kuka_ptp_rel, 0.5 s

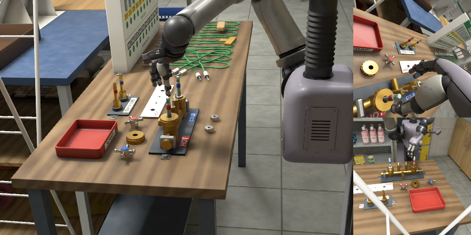R joints 155 19 51 106 -66 -90 118, 438 -73 970, 0 0 -100, 54 -84 0, 63, tips 12 1 104, 20 77 105, 5 77 105, -8 34 55. Torso joints 594. Base. Camera 168 1147 1495, 17 -88 -44, -99 -16 -6

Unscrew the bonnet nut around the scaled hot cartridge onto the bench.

PTP_REL {A1 0.61, A2 0.08, A3 0.00, A4 1.47, A5 0.52, A6 0.33, A7 1.82}
GRIP(63.2)
